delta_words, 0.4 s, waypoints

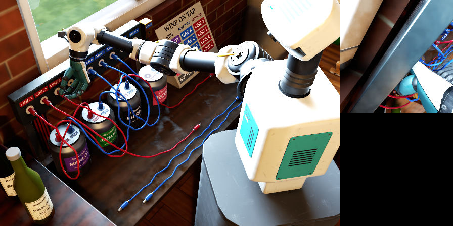R -373 898 963, -56 50 -66, 39 86 33, 8, tips 14 38 124, 24 61 126, 4 61 126, -13 54 121, -28 54 109. Base. Camera 1187, 1 72 69, 100 -1 0

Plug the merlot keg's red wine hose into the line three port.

R left 5 up 2 away 6 tipaway 1 cw 1 tipleft 1 close 8t506537480i496476489m500488494r501496498l500500501 B500500500
